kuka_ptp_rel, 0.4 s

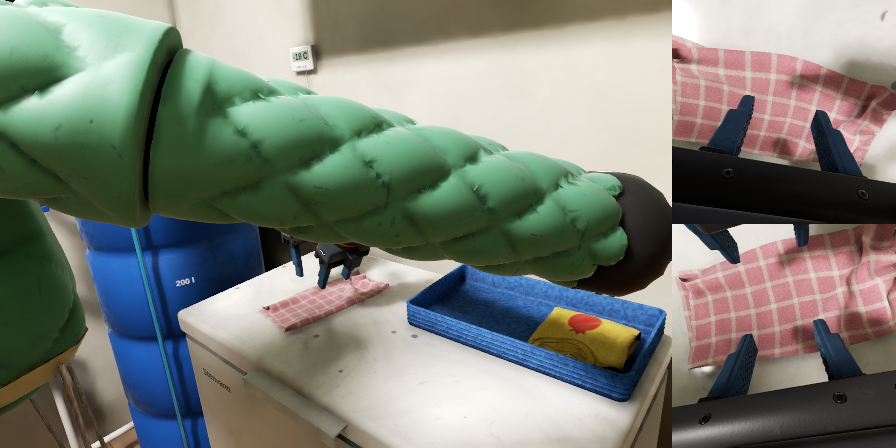R joints 66 35 -91 107 -110 52 -8, 695 46 75, 9 49 -87, 99 -17 0, 55. L joints 92 37 -120 107 -97 61 151, 712 140 73, 0 -2 -100, 98 -17 0, 55. Torso joints 830. Base. Camera 54 -635 504, 66 68 -31, 69 -72 -10

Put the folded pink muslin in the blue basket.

R: PTP_REL {A1 -2.09, A2 -0.76, A3 -0.57, A4 -2.68, A5 -0.46, A6 -2.20, A7 -2.50}
L: PTP_REL {A1 -2.23, A2 -1.06, A3 -0.93, A4 -2.51, A5 -0.75, A6 -1.79, A7 -0.27}
